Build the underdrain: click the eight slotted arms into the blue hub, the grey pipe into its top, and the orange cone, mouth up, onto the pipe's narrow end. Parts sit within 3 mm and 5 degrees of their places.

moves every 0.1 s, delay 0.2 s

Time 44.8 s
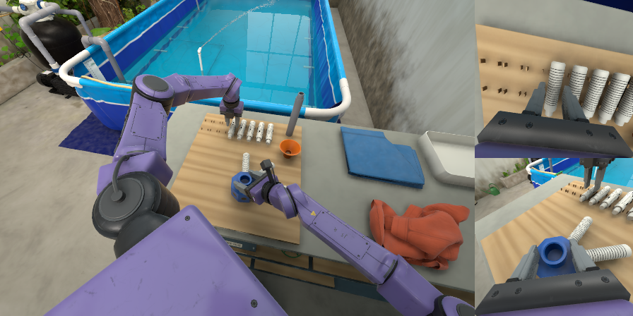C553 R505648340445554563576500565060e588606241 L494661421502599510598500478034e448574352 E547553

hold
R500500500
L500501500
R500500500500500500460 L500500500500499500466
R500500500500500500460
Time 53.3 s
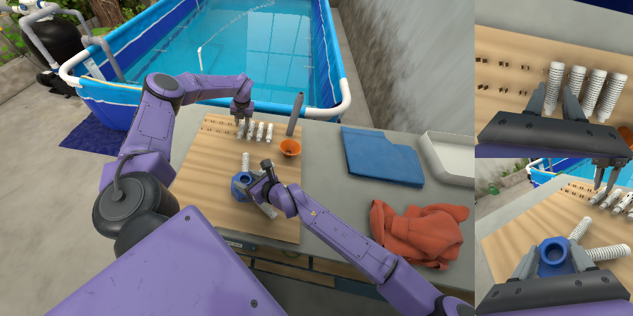C553 R505648340445555563576500565060e588606241 L505659419502599510598500479034e454574353 E547553

L500508500
hold
L500501500
hold
R501500500500500500460 L500500500500500500466
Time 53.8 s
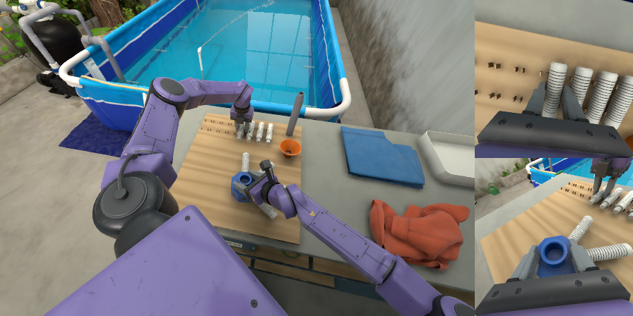C553 R504648340445555563576500565060e587607240 L505665418502599510598500479034e456576353 E547553

R501500500500500500460
R501500500500500500460
R500500500500500500490
R500500500500500500490 L500499499
R500500500500503500490 L500493499
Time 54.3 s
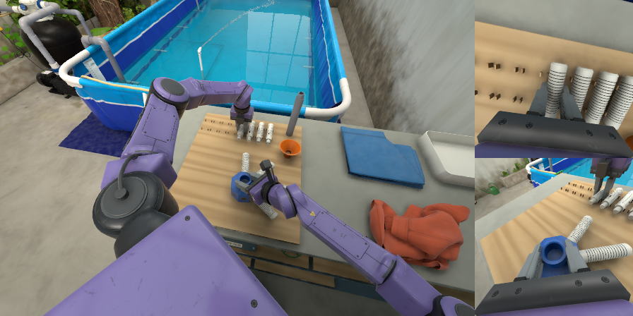C553 R505648340445555563576500565044e588606240 L505665419502599510598500479026e456576353 E547553

R500500500500506500500 L500486498
R501500500500512500500 L501475492
R501500500500517500500 L501469483
R502500501500521500500 L503470469500498500500
R501500501500523500500 L503477456499497500500
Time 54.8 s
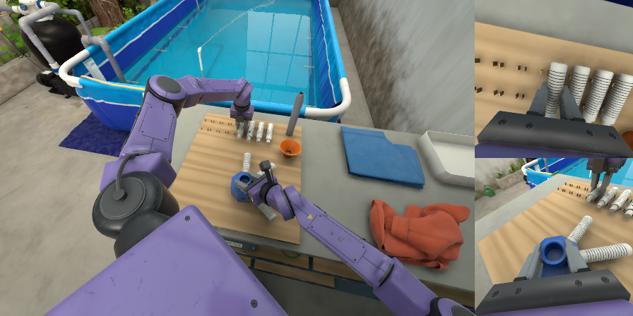C553 R505648340449555567580500561044e587609239 L505661418502599510598500479026e453574353 E547553

R502500501500524500500 L504487445499495500500
R502500501500524500500 L505494440499495500500
R502500501500523500500 L505499438499494500500
R502500501500523500500e476512503 L506500438499494501500
R502500501500523501500 L505503441499494500500
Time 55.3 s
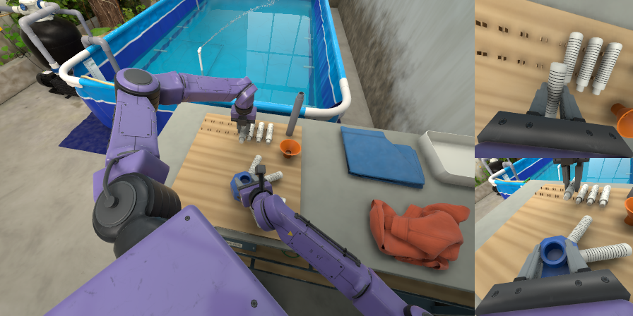C553 R506648340474555580595500531044e579619237 L507652399502599511599500483026e440569350 E547553

R502499500500522501500 L504507446500494500500
R501499500500518501500 L502515457
R500499499500513501500 L501520468
R500499499500507500500 L500521480499499500500
L500517488
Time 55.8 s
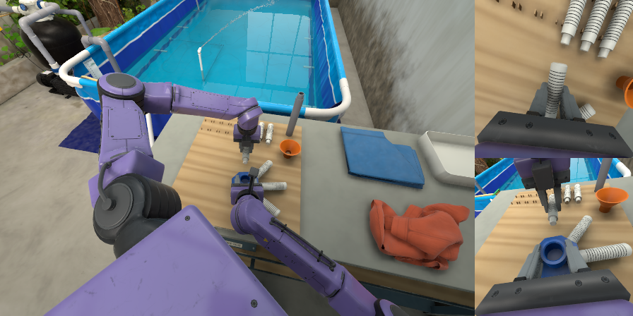C553 R507649340501555584600500499044e570622240 L509654375501599511600500492026e433570347 E547553

R500499500501501500500
hold
hold
hold
L500500497
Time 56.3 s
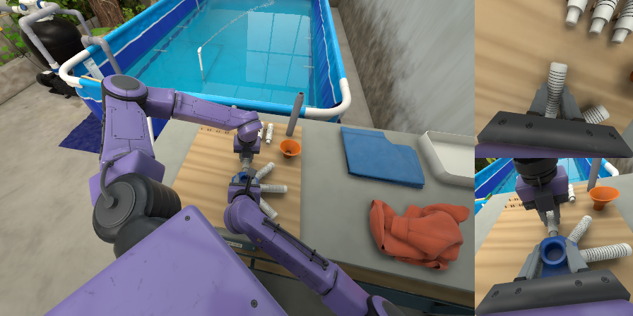C553 R507649340507555584600500492044e568622241 L509661370501599510600500493026e433571348 E547553

L499500494
L499500491
L499500489
L499500488
L499499486
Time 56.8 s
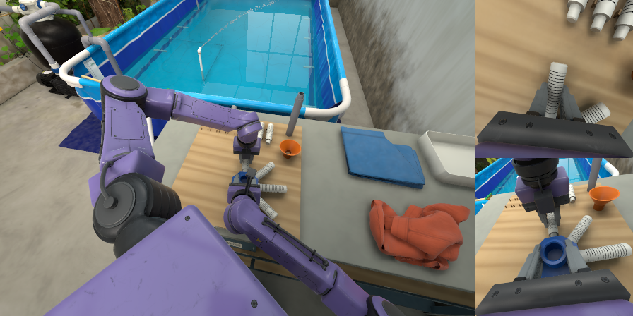C553 R507649340507554584600500492044e567622241 L508661368501599510600500493026e433571347 E547553

R500500501 L499500483
R500501503500500500500 L499500483
R500502504 L499500484
R501503506 L499500484
L499501485498499501500
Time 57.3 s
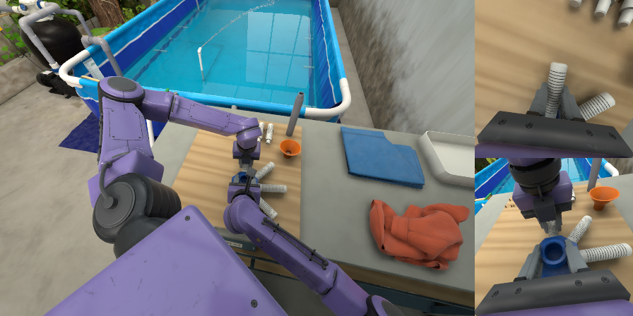C553 R507649340507555583600500492044e567622241 L508661363501599512600499493026e431572347 E547553

L500500488
R502502507 L500500494
R502501505 L501500500
R502500504 L501500505
R501500502 L501499507
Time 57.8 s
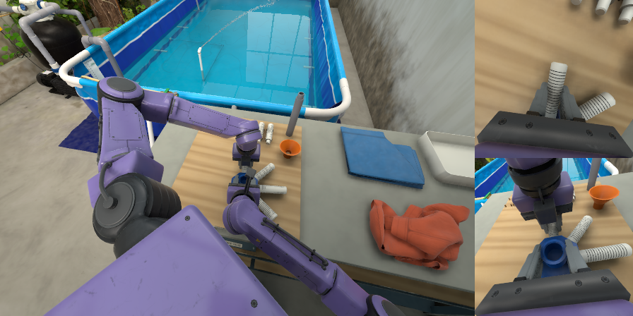C553 R506649340507555583600500492044e568622241 L508661362501599513600500493026e431572347 E547553

L501499506
hold
hold
hold
L500500503499500500510
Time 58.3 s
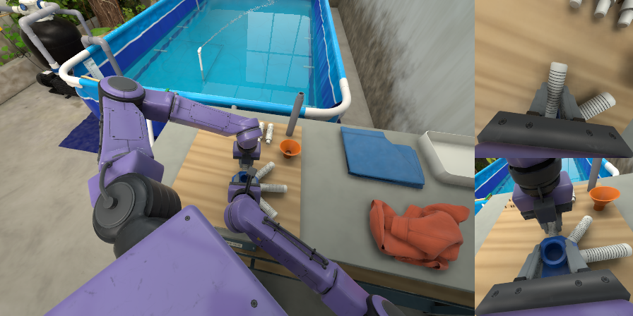C553 R507649341507555584600500492044e567622241 L508661363501599512600500493026e432572347 E547553

L500500503499500500508
hold
hold
R500499499500500500516 L500497500
L500492502
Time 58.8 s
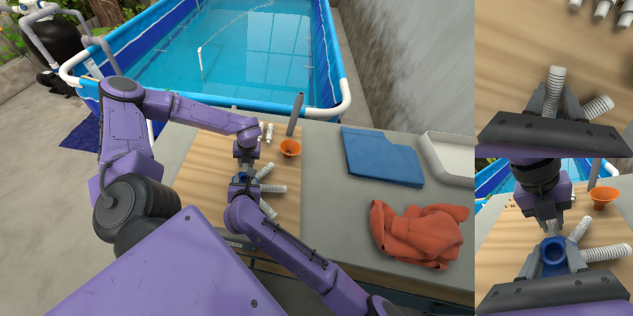C553 R507649340507555584600500492044e568622241 L508661364501599511600500493034e432572347 E547553

R500499500500498500500 L501485507
R500499500500496500500 L502480514
R500499500500491500500 L503481527500502500500
R500498500500485500500 L506487540500503500500
R499498501500480501500 L508495552500504500500
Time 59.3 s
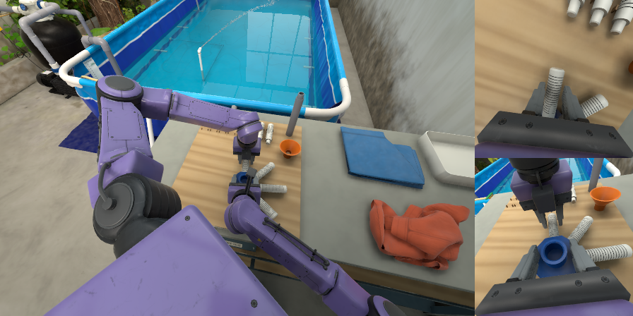C553 R507648340505555584600500494060e568622241 L509657366501599511600500493034e431571347 E547553

R499498501500478501500 L510501559500505500500e526499510
R499499500500477500500 L510504563500506500500e532501511
R498499499500477500500 L510504564500506500500
R497499499500477500500 L510504563501505500500
R498500499500477501500 L509504562501505500500
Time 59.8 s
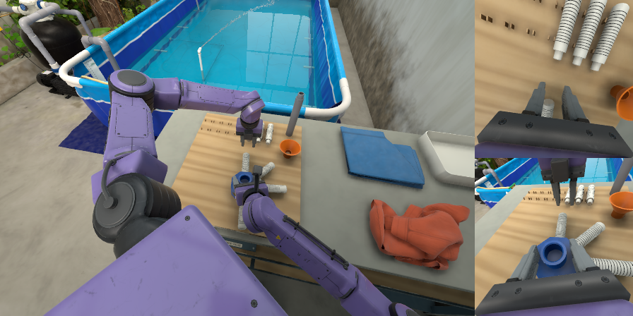C553 R506648340482555582598500522060e576620237 L511654388501600510599500487034e439569350 E547553

R498500498500477501500 L509504554501505500500
R498499498500477501500e517475506 L507503542501504500500
R499499499500480500500 L505502527
R500499499500484500500
R500499499500490500500 L500500504
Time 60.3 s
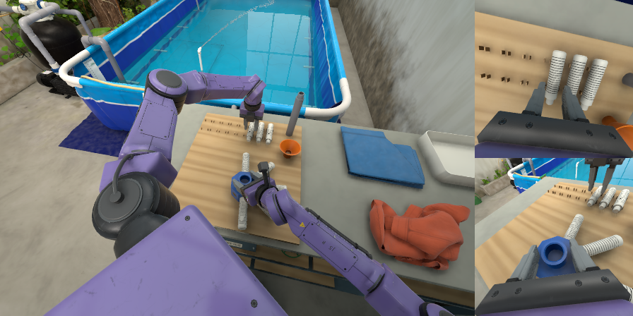C553 R505648340455555571584500554060e585612238 L515656413502600509598500479034e457572353 E547553

hold
hold
hold
hold
hold
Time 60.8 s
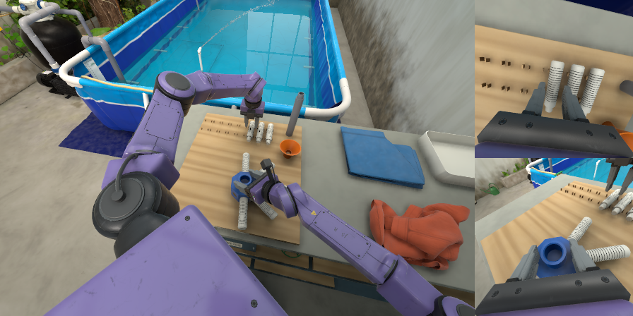C553 R505647340445554563575500566060e588606240 L516656416502599510598500479034e460573353 E547553

R500501500 L500508500
R499502499 L500515500
R499503499 L500521500
R500503499 L500521500
L501516500
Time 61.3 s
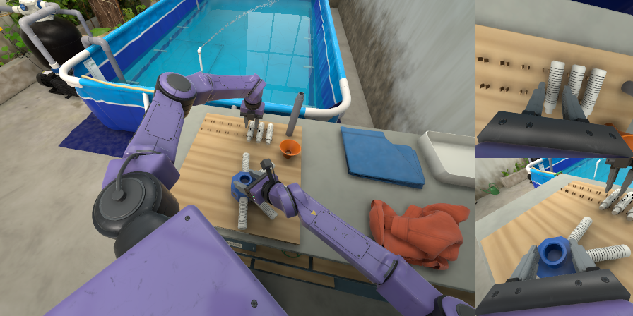C553 R505648340445555563575500566060e588606241 L516659416502599510598500479034e461574354 E547553

L500511500
L500506500
hold
hold
hold
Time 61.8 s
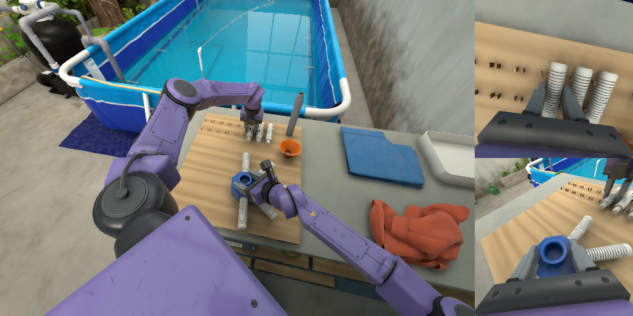C553 R505648340445555563576500566060e587607240 L516665416502599510598500479034e463577353 E547553

R500500500500500500460 L500499500500500500466
R500500500500500500460
R499500500500500500460
R500500500500500500490
R500500500500501500490 L500496499
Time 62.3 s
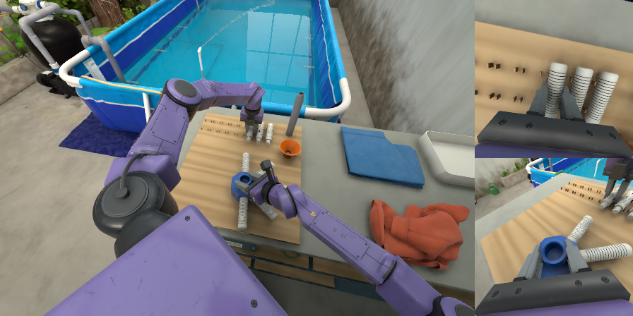C553 R505649340445555563576500566046e587607240 L516665416502599510598500479026e463577353 E547553

R500500500500504500490 L500488499
R500500500500509500500 L499478493
R500500500500515500500 L497468483500499500500
R501500501500519500500 L495467468500498500500
R501500501500522500500 L492475452500496500500
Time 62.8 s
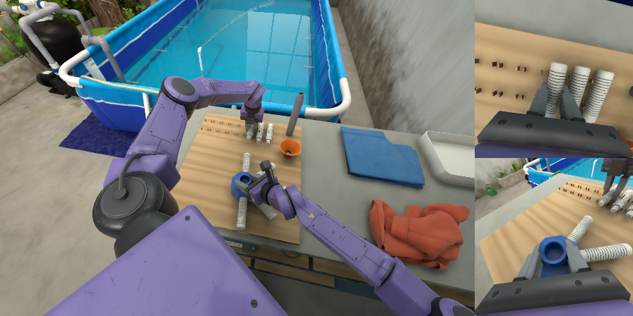C553 R505649340448555566578500562046e587608239 L516662416502599510598500479026e461575353 E547553

R502500501500523500500 L489486440499495500500
R502500501500524500500 L489494433499494500500
R502500502500524500500 L489499432499493500500
R502500501500523500500 L490502433499493500500
R502500501500523501500 L491508441499494500500
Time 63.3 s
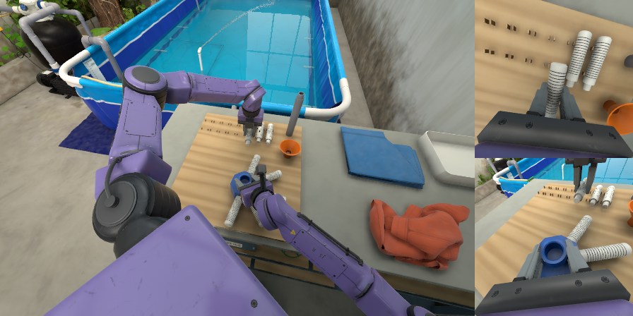C553 R506649340471555578594500535046e580618237 L513652396502599511599500484026e443568351 E547553

R502500500500522501500 L493517453499496500500
R501500500500520501500 L495522467499497501500
R500499500501516501500e482504506 L497522480
R500499500501510501500 L499515489
L500508495
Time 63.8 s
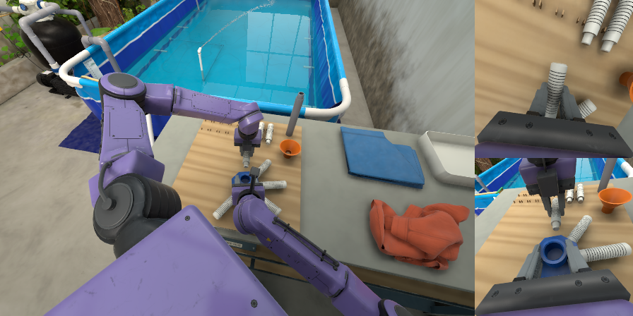C553 R507649340498555584600500502046e571622240 L509657373501599511600500492026e433570348 E547553

hold
R499499499500501500500
hold
hold
R500499500
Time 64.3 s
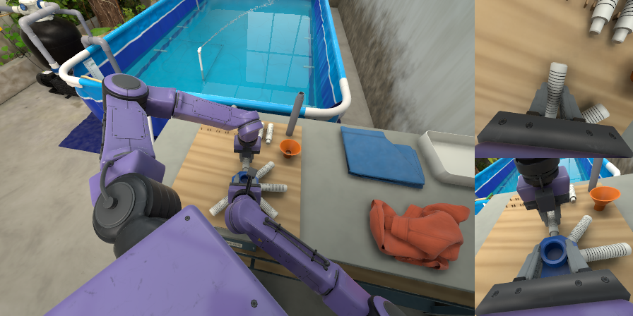C553 R507648340506555584600500493046e568622240 L509661370501599510600500493026e434571348 E547553

L499499498
L498500496
L498500494500499500500
L498500491
L499499489
